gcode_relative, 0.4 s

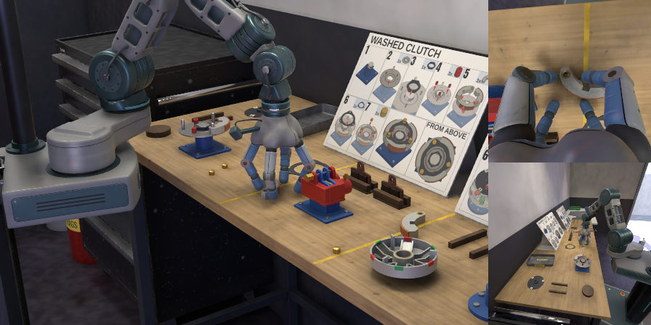R 459 -115 22, 0 0 -100, 53 85 0, 66, tips 0 -43 157, 42 0 157, 0 43 157, -42 0 157. Base. Camera 26 -1599 654, 22 91 -35, 97 -25 -5

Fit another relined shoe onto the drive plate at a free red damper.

G91 G1 X0.1 Y-0.2 Z-0.9 A0.0 B0.0 C0.0 S44.4
M100 (thumb) 0.0 12.0 0.0
M100 (index) -12.1 0.0 0.1
M100 (middle) 0.0 -12.1 0.1
M100 (ring) 12.4 0.0 0.1
